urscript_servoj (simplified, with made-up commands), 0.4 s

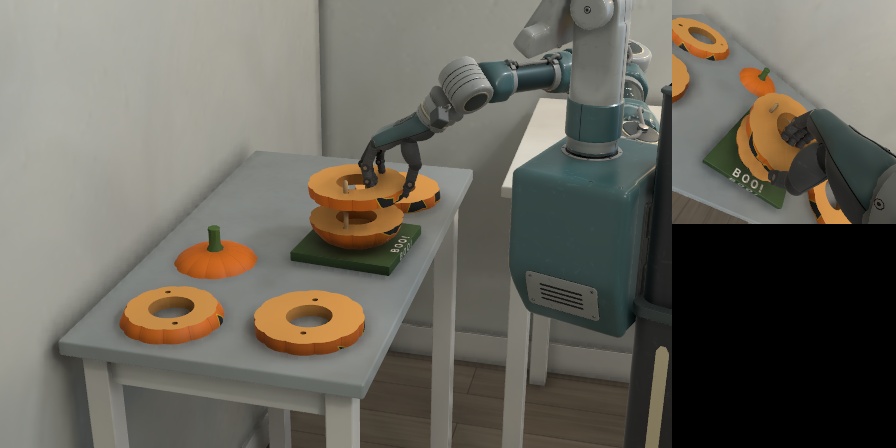R joints 108 67 -95 134 69 -66 55, 463 -131 124, 10 4 -99, 94 32 10, 40, tips 15 18 124, 21 74 125, 5 72 125, -12 79 121, -28 70 109. Torso joints 521. Base. Camera -503 1350 841, 54 -74 -41, -81 -58 -2
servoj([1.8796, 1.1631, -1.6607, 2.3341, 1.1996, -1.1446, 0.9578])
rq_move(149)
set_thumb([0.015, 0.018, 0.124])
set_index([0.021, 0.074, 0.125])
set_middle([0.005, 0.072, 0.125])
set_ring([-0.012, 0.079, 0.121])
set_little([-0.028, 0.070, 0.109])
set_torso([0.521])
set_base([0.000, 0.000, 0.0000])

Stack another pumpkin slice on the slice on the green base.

servoj([1.8025, 1.1735, -1.7411, 2.3585, 1.0378, -1.0690, 1.0225])
rq_move(188)
set_thumb([0.014, 0.049, 0.115])
set_index([0.021, 0.062, 0.123])
set_middle([0.005, 0.060, 0.121])
set_ring([-0.013, 0.073, 0.121])
set_torso([0.522])
set_base([0.000, 0.000, -0.0001])
